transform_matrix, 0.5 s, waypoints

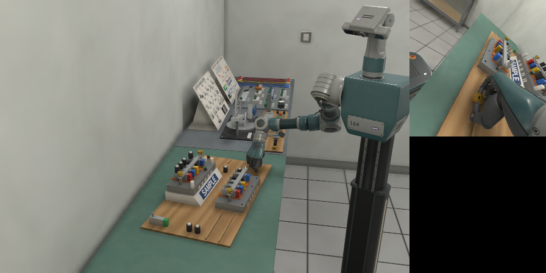R 21 -498 13, -1 0 -100, 94 34 -1, 10, tips 17 28 106, 18 64 107, 6 43 70, -10 40 62, -21 39 57. Base. Camera 1581 572 959, -69 -62 -38, -67 74 -1
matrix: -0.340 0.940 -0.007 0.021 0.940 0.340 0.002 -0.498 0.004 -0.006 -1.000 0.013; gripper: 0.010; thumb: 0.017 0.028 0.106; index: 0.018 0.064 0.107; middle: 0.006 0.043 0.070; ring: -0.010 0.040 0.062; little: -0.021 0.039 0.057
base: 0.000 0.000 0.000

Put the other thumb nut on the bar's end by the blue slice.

matrix: -0.455 0.890 -0.005 0.036 0.890 0.455 0.000 -0.496 0.002 -0.004 -1.000 0.075; gripper: 0.000; thumb: 0.018 0.035 0.104; index: 0.020 0.056 0.104; middle: 0.006 0.043 0.065; ring: -0.010 0.040 0.058; little: -0.021 0.039 0.053
